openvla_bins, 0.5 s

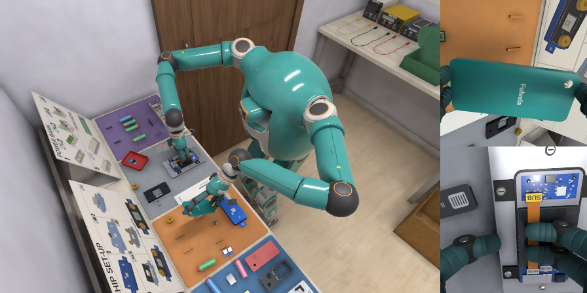R -175 41 1244, 1 63 77, 57 64 -52, 21, tips 0 -20 130, 12 18 129, -12 18 129. L -66 211 960, -54 72 43, -63 -1 -78, 120, tips 0 69 145, 12 -66 147, -12 -68 147. Base. Camera 1008, 0 -63 -78

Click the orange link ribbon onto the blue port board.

128 127 127 129 129 129 46 128 128 128 128 128 129 128 130 129 128 128 128 128 128 128 211 128 128 128 128 128 128 128 128 128 128 128 128
